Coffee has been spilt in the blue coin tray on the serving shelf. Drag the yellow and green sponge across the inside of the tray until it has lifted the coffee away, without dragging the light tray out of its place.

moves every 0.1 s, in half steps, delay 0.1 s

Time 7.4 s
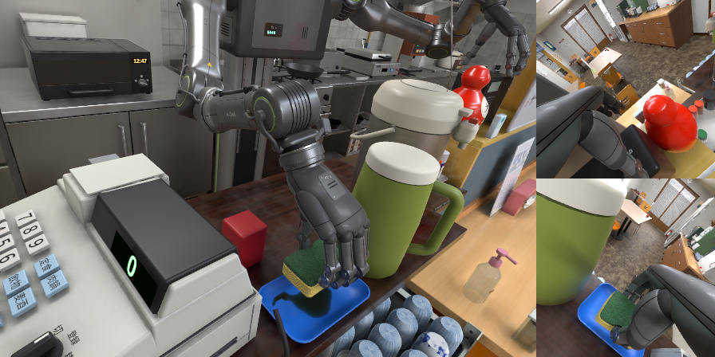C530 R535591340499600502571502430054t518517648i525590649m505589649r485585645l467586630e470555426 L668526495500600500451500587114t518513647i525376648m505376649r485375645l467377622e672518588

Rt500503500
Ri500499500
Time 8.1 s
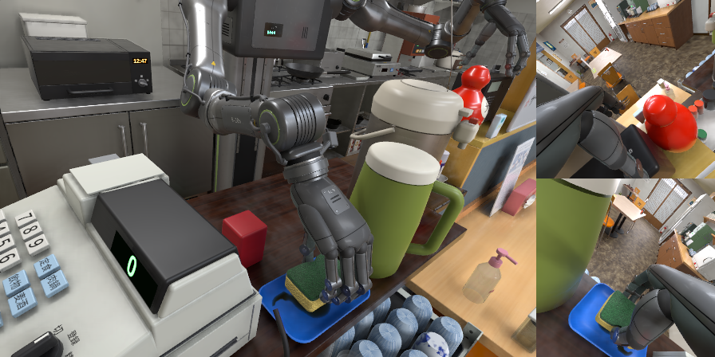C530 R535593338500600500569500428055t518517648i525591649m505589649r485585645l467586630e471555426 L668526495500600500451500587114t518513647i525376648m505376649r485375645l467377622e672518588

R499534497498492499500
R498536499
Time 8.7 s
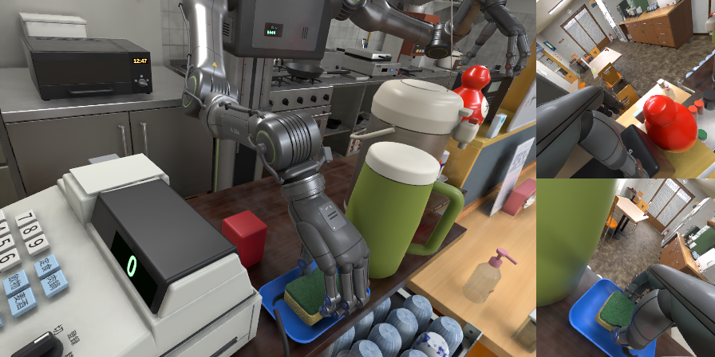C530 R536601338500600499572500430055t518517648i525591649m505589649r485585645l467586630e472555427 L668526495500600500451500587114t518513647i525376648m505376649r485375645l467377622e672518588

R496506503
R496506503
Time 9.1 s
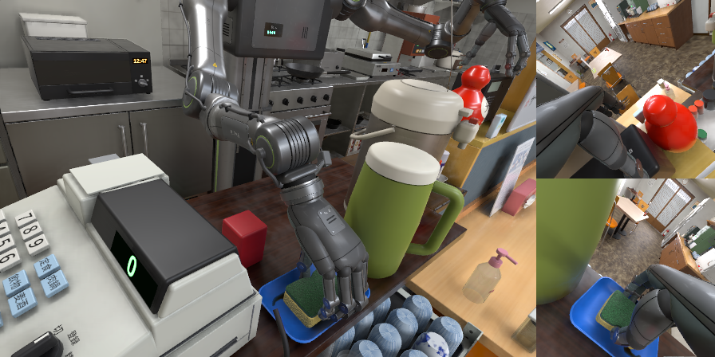C530 R536602338500600499572499431055t518517648i525591649m505589649r485585645l467586630e472556427 L668525496500600500451500587114t518513647i525376648m505376649r485375645l467377622e672518588

hold
R495494497508494490500
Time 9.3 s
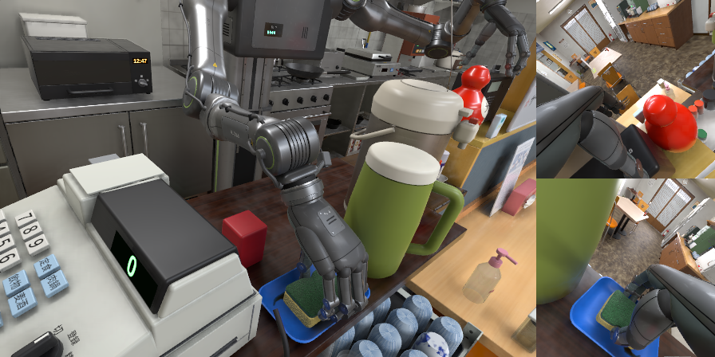C530 R536602338500600499572499431055t518517648i525591649m505589649r485585645l467586630e472556427 L668525496500600500451500587114t518513647i525376648m505376649r485375645l467377622e672518588

R494488494513490484500
R504486502514488483500
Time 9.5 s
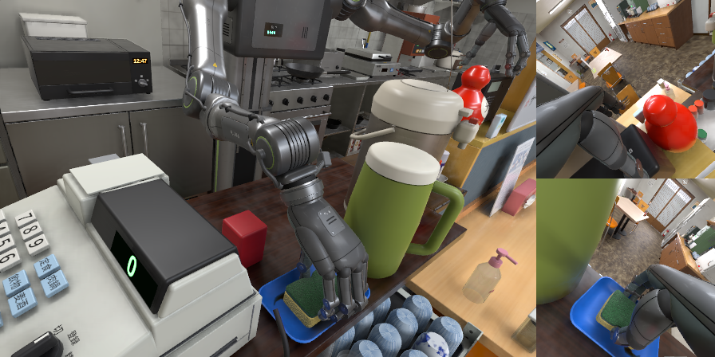C530 R536602338502600501573499431055t518517648i525591649m505589649r485585645l467586630e471554425 L668526496500600500451500587114t518513647i525376648m505376649r485375645l467377622e672518588

R516488513510492485500
R526492523
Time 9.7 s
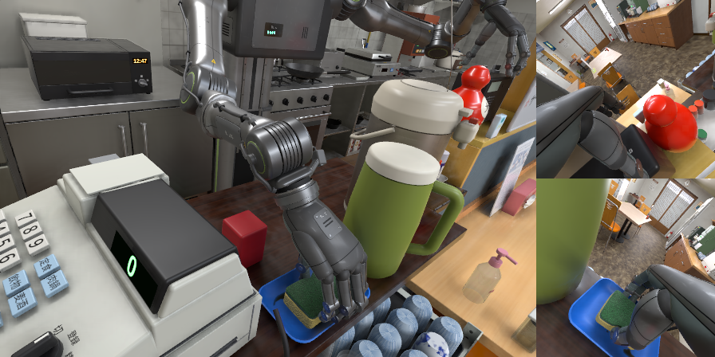C530 R536601337507600505575498434055t518517648i525591649m505589649r485585645l467586630e471552424 L668526495500600500451500587114t518513647i525376648m505376649r485375645l467377622e672518588

R527494526501500498500
R521502523492506510500
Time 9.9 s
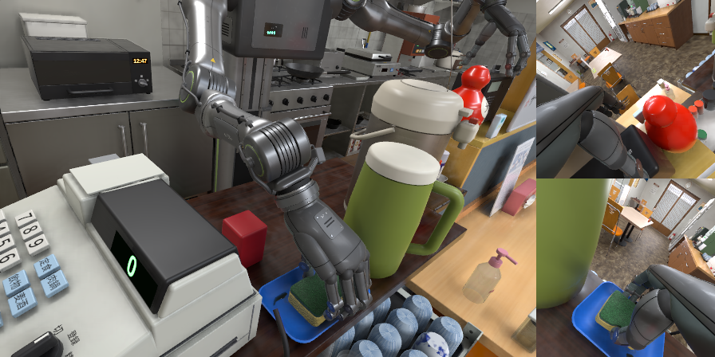C530 R539600339509599507576498435055t518517648i525591649m505589649r485585645l467586630e472553425 L668525495500600500451500587114t518513647i525376648m505376649r485375645l467377622e672518588

R516508520485512519500
R513506514479516525500
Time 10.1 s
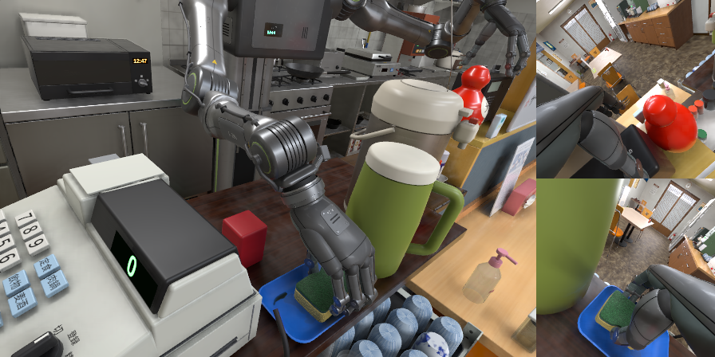C530 R540601341506600505575498434055t518517648i525591649m505589649r485585645l467586630e473555427 L668525496500600500451500587114t518513647i525376648m505376649r485375645l467377622e672518588

R510498508478518527500
R496494495483514523500
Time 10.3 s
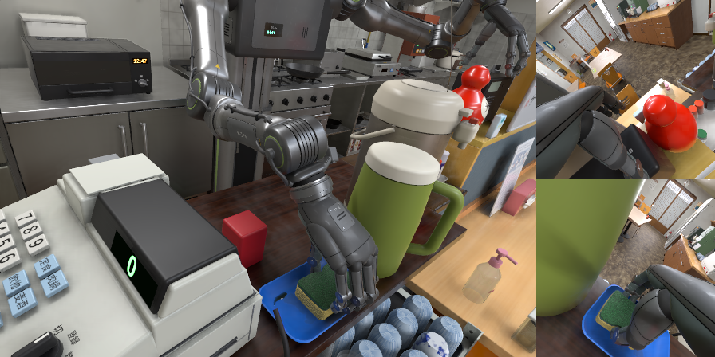C530 R541602342499600499572500430055t518517648i525591649m505589649r485585645l467586630e476558430 L668525495500600500451500587114t518513647i525376648m505376649r485375645l467377622e672518588

R479494484490510515500
R457496467493504508500
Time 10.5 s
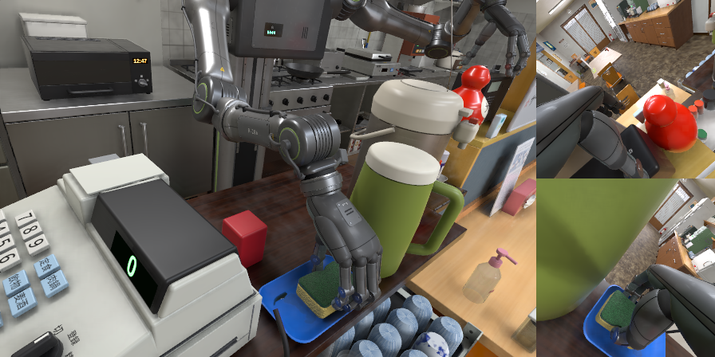C530 R541601341493600494569501427055t518517648i525591649m505589649r485585645l467586630e478559431 L668526496500600500451500587114t518513647i525376648m505376649r485375645l467377622e672518588

R445498458
R444498460
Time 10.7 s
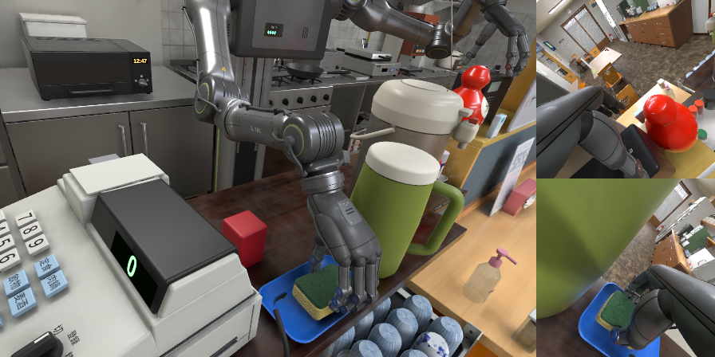C530 R538601338491599493568501427055t518517648i525591649m505589649r485585645l467586630e476557429 L668526496500600500451500587114t518513647i525376648m505376649r485375645l467377622e672518588

R453496469502498496500
R459494491509494489500
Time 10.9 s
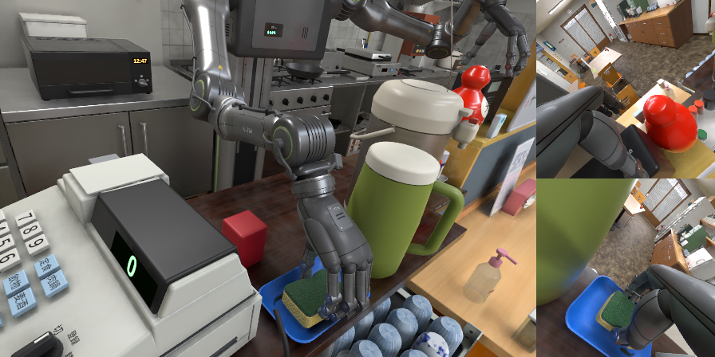C530 R534601335491599493568501427055t518517648i525591649m505589649r485585645l467586630e474556427 L668525495500600500451500587114t518513647i525376648m505376649r485375645l467377622e672518588

R462494507515488481500
R470498513512490482500
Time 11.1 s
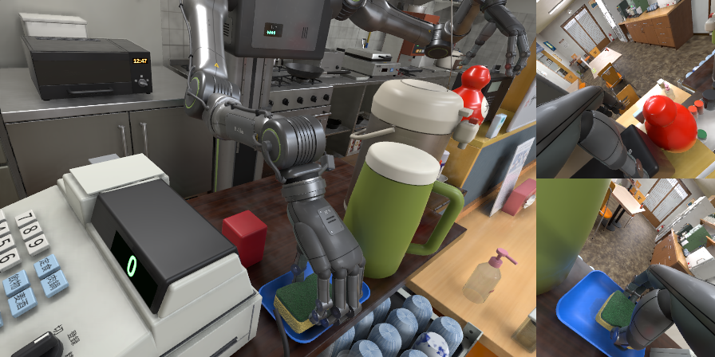C530 R531601334493600495569501428055t518517648i525591649m505589649r485585645l467586630e470555426 L668525495500600500451500587114t518513647i525376648m505376649r485375645l467377622e672518588

R481504510
R490508506
